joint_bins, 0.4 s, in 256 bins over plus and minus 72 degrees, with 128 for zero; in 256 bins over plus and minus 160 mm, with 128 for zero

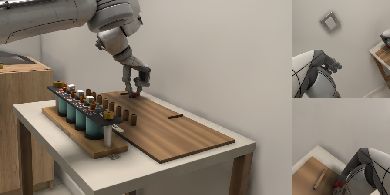R joints 102 25 -97 62 -103 57 -112, 760 57 27, 3 0 -100, 100 -1 3, 4, tips 16 35 135, 17 63 136, 7 47 80, -11 44 71. L joints 78 90 -36 125 92 -92 57, 539 342 305, 0 0 -100, -100 0 0, 104, tips 9 10 133, 25 -112 135, 6 -113 135, -11 -113 131. Torso joints 586. Base. Camera 111 -868 343, 58 76 -28, 81 -59 7

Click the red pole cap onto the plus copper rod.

128 128 128 128 128 128 128 0 129 136 126 129 121 126 128 128 124 128 128 124 128 128 128 128 128 128 128 255 128 128 128 128 128 128 128 128 128 128 128 128 128 128 128 128
